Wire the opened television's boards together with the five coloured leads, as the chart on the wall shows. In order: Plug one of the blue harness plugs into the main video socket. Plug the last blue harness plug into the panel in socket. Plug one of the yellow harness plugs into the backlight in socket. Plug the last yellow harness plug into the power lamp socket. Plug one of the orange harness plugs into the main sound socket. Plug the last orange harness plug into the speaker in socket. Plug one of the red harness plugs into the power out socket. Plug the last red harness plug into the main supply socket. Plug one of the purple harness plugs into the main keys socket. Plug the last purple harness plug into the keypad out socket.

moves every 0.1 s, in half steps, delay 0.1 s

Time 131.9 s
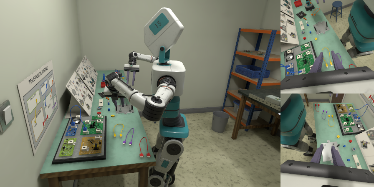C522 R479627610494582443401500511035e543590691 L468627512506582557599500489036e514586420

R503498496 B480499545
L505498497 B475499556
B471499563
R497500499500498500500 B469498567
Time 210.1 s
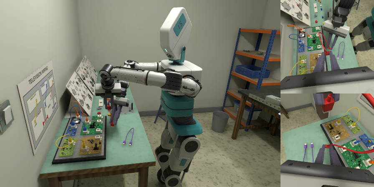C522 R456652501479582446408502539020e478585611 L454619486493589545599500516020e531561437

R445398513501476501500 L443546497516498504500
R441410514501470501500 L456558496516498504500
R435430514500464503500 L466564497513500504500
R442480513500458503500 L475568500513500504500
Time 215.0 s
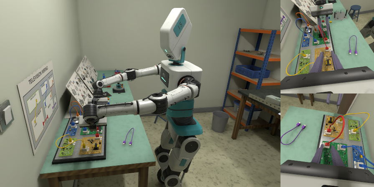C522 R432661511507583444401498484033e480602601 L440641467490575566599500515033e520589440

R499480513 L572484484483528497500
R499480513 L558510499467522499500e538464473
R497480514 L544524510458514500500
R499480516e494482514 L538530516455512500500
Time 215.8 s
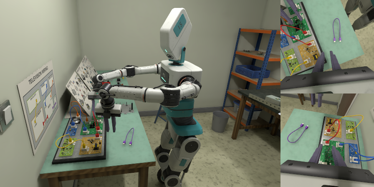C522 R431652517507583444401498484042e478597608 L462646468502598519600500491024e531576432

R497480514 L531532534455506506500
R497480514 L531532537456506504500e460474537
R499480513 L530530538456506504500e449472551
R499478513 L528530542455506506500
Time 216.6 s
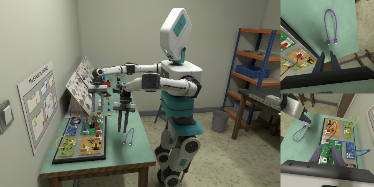C522 R430643522507583444401498484042e478592613 L474659486492587452599500483024e512568454

R500476506 L520530542455500508500
R500476506 L517532540453500507500e452546639
R499480504 L510532530460500506500
R499484504 L504532513473500504500
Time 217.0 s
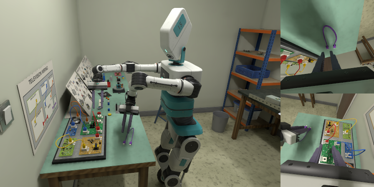C522 R430638523508583444401498484042e478590614 L478666495487565425599500483024e498576483

R500490500 L503524500486500503500
L501512499
hold
R500500500
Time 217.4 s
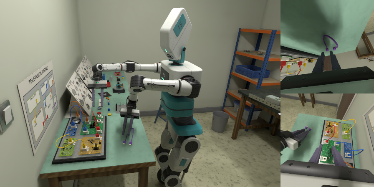C522 R430636523508583444401498484042e478589614 L479670495487557419599500484024e496583494

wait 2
L499502487
L497506475
L496510470
L496514470
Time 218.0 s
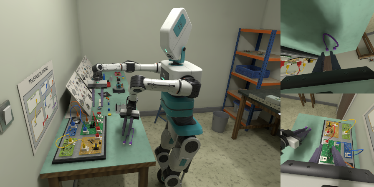C522 R430636523508583444401498484042e478589614 L478671493486557419599500484024e496583491

L497520472
L496524476
L496522484
L500516492
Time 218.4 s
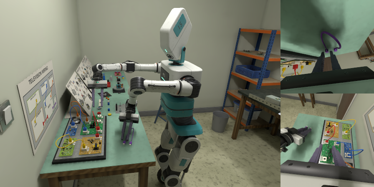C522 R430636523508583444401498484042e478589614 L477675487487557419599500483024e497585488

L501508499
L500502500
hold
L500500500500500500476
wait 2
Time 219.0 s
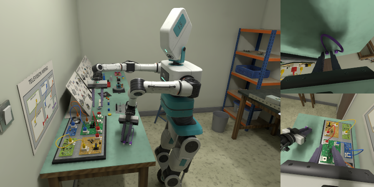C522 R430636523508583444401498484042e478589614 L477677485487557419599500484024e497586487

hold
hold
hold
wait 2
R503498511 L500482500503500500500
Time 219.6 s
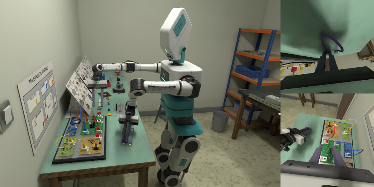C522 R430636523508583444401498484042e478589614 L477677485487557419599500484013e497586487

R507496524 L500462500506500500500
R510494535 L503436494510498499500e513438465
R511496540 L507414484514496497500e524418445
R516496541 L514404469521494496500
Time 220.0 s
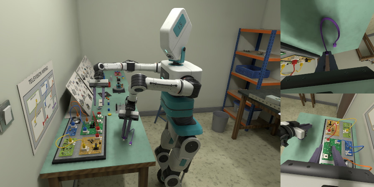C522 R431635529507583444401498484042e478589620 L477667485487562423599501484013e498578483

R517496540 L520406458524494496500
R517496540e506496545 L523408449524494496500
R518498541500500497500 L524406448524492496500
R521502541 L521406453525492497500
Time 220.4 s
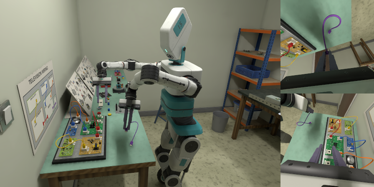C522 R435634538507583444401498484042e479589630 L482646475492576436599501488013e511560461

R524504538 L520410460525492497500
R525506537 L514414472524492496500
R528510534 L508418486524492496500e565484460
R531514528e516502538 L506432494525494497500e552490473
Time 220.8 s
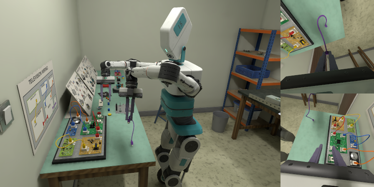C522 R441635546507583444401499485042e482590641 L486626468497588452600500493013e530553442

R534516523 L503446500525494500500
R535518516 L503452500525492500500
R537524511 L503454503527492499500
R535526504 L499460513527494499500
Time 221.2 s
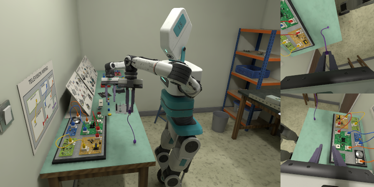C522 R448639551508583444401499485042e486591649 L486614468499596471600500499013e540552436

R535528496500498497500 L493468524525494500500
R534530492 L486484540525494500500
R531528489 L482502552525492500500
R530528484 L477510559527492501500e487504504
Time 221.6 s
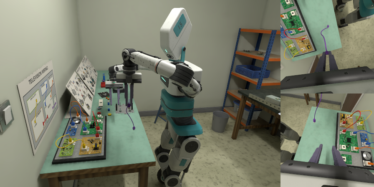C522 R456645550509582444401500484042e487594652 L484608474501600490600500503013e542554434

R528530480 L477508562528494503500e490504504
R527530476 L479508564528494503500
R524530476e496508490 L479510561527494504500
R521528476e496506490 L479510561525494503500
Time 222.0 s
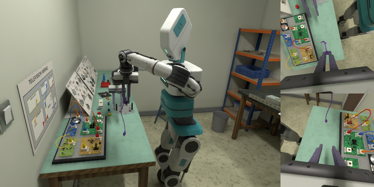C522 R462652545509582444401500484042e487597652 L480610488499599511600500508013e539555435

R523528475499500499500e496508490 L480514562525494503500
R521530473 L477526562523492503500
R518530473 L479536558517492503500
R516530470 L484540547510494501500
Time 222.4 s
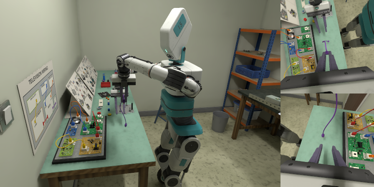C522 R466658540510582444401500484042e486599649 L475615502497596527599499514013e536558436

R514530472 L489538534
R508524477 L494532517501498501500
R506516483 L497524506
R501508490 L500512500
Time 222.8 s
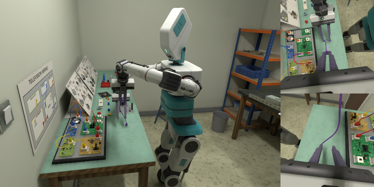C522 R469664534510582444401501484042e484602644 L473623508495595530599500516013e531561437

Le503496500
hold
hold
hold
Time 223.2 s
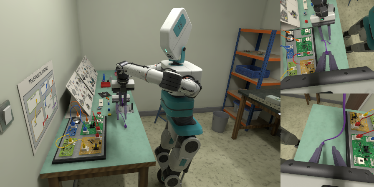C522 R469665533510582444401500484042e484603643 L473623508495595530599500516013e532561437

hold
hold
hold
hold
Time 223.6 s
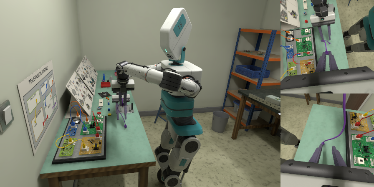C522 R469665533510582444401500484042e484603643 L473623508495595530599500516013e532561437

hold
R500508503508490500492
R503516506517478500500
R504518504521472501500
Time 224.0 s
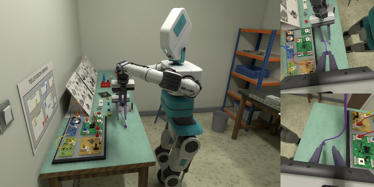C522 R469666534512584448402501479042e484603641 L473623508495595530599500516013e532561437

R504518501524470501500
R503516500525468503500
R500514500525468506500
R499514499527470507500
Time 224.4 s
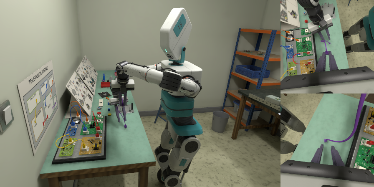C522 R470669534521592468410506457034e480600629 L473623508495595530599500516013e532561437

R500514497525470508500
R503512494525470508500e497478424
R504514493523472508500
R513516487517478508500
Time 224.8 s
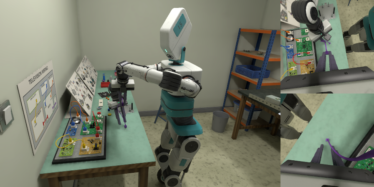C522 R470672533521597491422511439034e478597612 L473623508495595530599500516013e532561437

R523520483510488507500
R523514483503496503500
R518508484500498500466
R510504490
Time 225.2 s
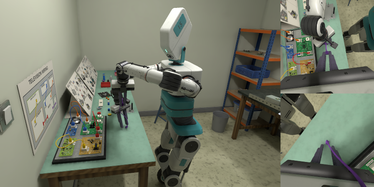C522 R474676530518598499427513433034e479597603 L473623508495595530599500516013e532561437

hold
hold
hold
hold
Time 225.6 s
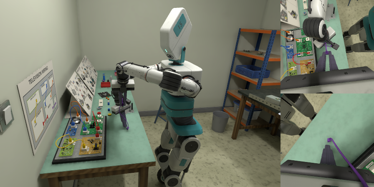C522 R475676529518598499427513433000e479597602 L473623508495595530599500516013e532561437

hold
hold
hold
hold
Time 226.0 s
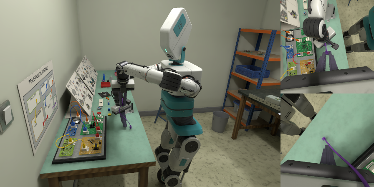C522 R475676529518598499427513433000e479597602 L473623508495595530599500516013e532561437

R500500500500500500540
R500500500500500500540
R500500500500500500540
R500500500500500500532
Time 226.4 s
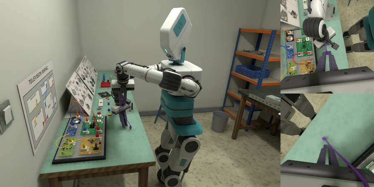C522 R475676529518598499427513433021e479597602 L473623508495595530599500516013e532561437

hold
hold
hold
R492494508
R482488518
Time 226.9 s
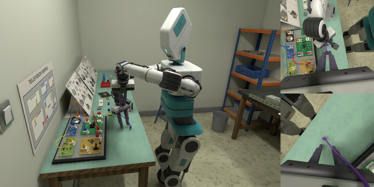C522 R475676529518598499427513433042e479597602 L473623508495595530599500516013e532561437

R473484530
R470482535
R472482531
R477486523
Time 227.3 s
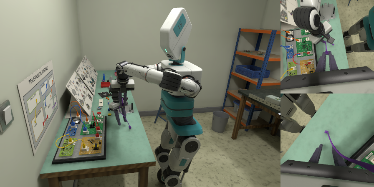C522 R469672536518598499427513433042e478596607 L473623508495595530599500516013e532561437

R489494511
R496498504
hold
hold
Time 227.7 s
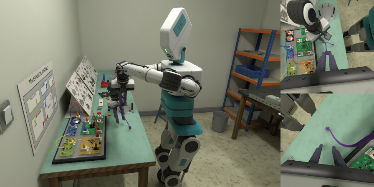C522 R467671538518598499427513433042e478595609 L473623508495595530599500516013e532561437

R510496499493504493500
R520490497487508484500e499506527
R527486496480510477500e500512540
R530484490475512475500
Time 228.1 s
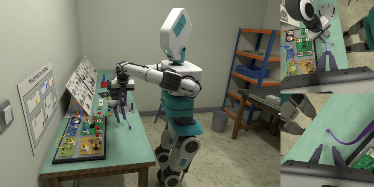C522 R470670537525596491425514435042e478595612 L473624508495595530599500516013e532561437

R531482489470514473500
R531482489469514475500
R524486490476510479500
R518490493482506484500
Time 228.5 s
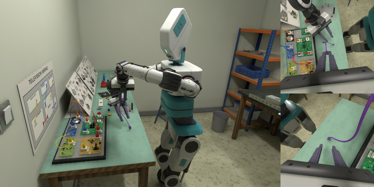C522 R476666535541586468422515440042e479602624 L473623508495595530599500516013e532561437

hold
R501498499497502497500
hold
hold
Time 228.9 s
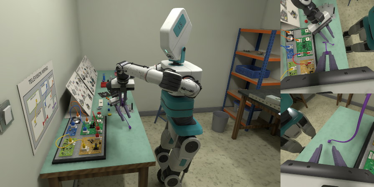C522 R478665534544581462421515441042e480605628 L473623508495595530599500516013e532561437

hold
hold
R501502501
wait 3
R501514499500500500497
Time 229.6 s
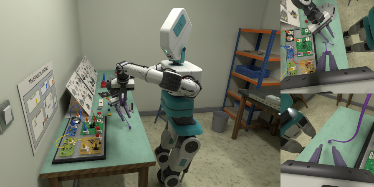C522 R478665534544581462421515441042e480605628 L473623508495595530599500516013e532561437

R503530494
R508536486500498500500
R513534479
R517528472e500510477
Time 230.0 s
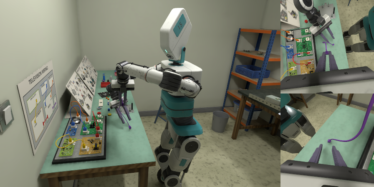C522 R479670533545581462422515440039e481608626 L473623508495595530599500516013e532561437

R520520469e500506477
R517512472e500504483
R511508480
R504502490
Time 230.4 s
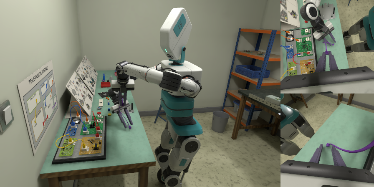C522 R483675527545581463422515440039e481610621 L473624508495595530599500516013e532561437

hold
hold
R500500500500500500461
hold
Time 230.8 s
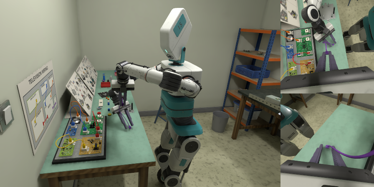C522 R483675525544581462422515440039e481610620 L473623508495595530599500516013e532561437

hold
hold
R500500500
hold
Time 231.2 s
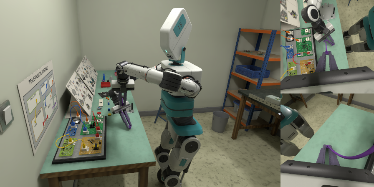C522 R483675525545581463422515440013e481610620 L473623508495595530599500516013e532561437

hold
hold
R489476506499506501500 L473490516503500500500
R472452514497512503500 L445482532
R445442527496516504500 L417478549504500501500e439490558
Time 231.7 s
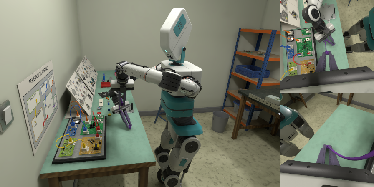C522 R483673526543581461420515441013e480609621 L471623509495595531599500516013e530561438

R426442537496518504500 L400482558508500503500e433496569
R412450542499520504500 L392498562513500504500e431514572
R407460545499520504500 L394518561516500504500e434534569
R402468547497518506500 L401544557520498506500e442552558
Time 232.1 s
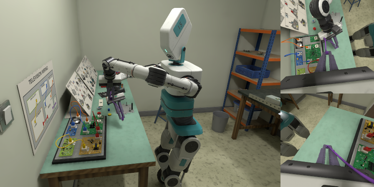C522 R468661533535582454413510453013e480603630 L451619521495593536599499515013e515561453

R401476548497518506500 L414570549521498507500e453566544
R400482547497520506500 L434594538521498507500e466578525
R400492547500520506500 L452608525520500506500e479584513
R401506548500520506500 L469618514517500506500e489582503
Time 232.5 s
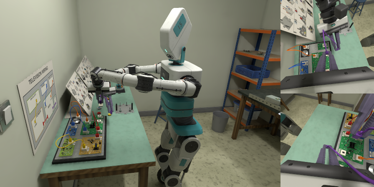C522 R446655544525582448406506465013e481600634 L432634532493587550599499515013e504575464

R407520545499520507500 L482618507513498504500e493574501
R431534532499518507500 L492598503
R460538517500512506500 L497570500501500501500
R484526507 L500536500
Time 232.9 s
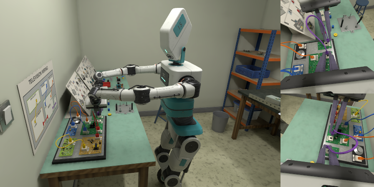C522 R427659553514582444402502479013e480601632 L428658535491581558599500516013e502591466

L501512499
hold
R500500500
hold
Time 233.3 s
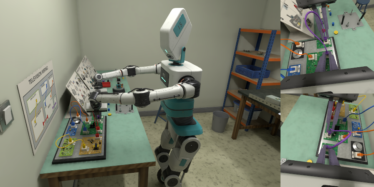C522 R425662554512582444402501481013e481602632 L428662535491581558599500515013e502594466

hold
R500504500 L500504500
R500508500501500499500 L500508500
R499512499 L500510500
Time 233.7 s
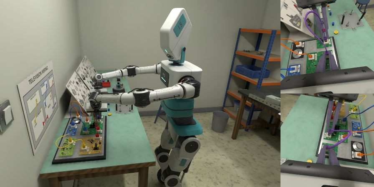C522 R425663554512582444402501481013e481602631 L428663534491581558599500515013e502594467

R500512500 L501510499
R500512503 L501512499
R500514503 L500514497
R499520504 L500520494
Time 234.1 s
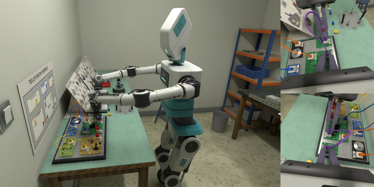C522 R425665554512582444402502481013e480603630 L428665534491581558599500515013e502595467

R499526507 L501526493499498499500
R497534508 L501532490
R499536510 L501536490496500496500
R499530510 L501534490
